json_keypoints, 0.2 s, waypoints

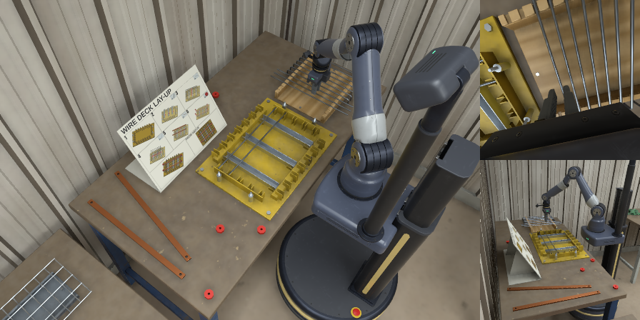R 433 -306 933, 0 0 -100, 0 -100 0, 16. Base. Camera -86 917 2220, 35 -46 -81, -80 -60 0
{"arm": {"points": [432.5, -306.1, 1053.1, 432.7, -288.1, 933.1, 432.8, -324.2, 933.1]}, "base": [0.0, 0.0, 0.000]}

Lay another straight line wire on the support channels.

{"arm": {"points": [433.1, -306.4, 1038.6, 433.3, -288.4, 918.6, 433.4, -324.4, 918.6]}, "base": [0.1, 0.0, 0.000]}
